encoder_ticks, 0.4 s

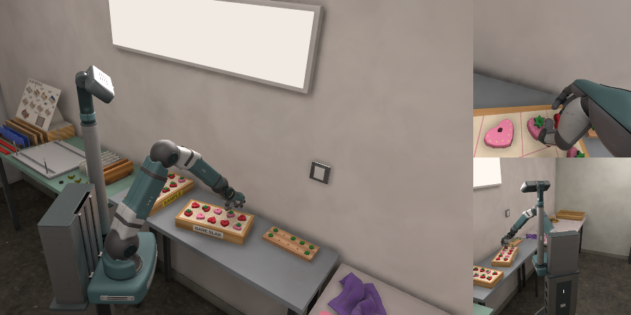R joints -43 27 109 4 20, 466 422 90, -10 19 -98, 89 46 0, 13, tips 18 27 106, 17 66 108, 7 44 69. Torso joints 594. Camera 366 -966 1081, 6 89 -46, 100 -4 6
1553,2358,3294,2098,2276,13,18,27,106,17,66,108,7,44,69,594

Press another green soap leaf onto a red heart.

1658,2407,3201,2136,2299,13,17,27,106,17,66,108,7,44,73,594
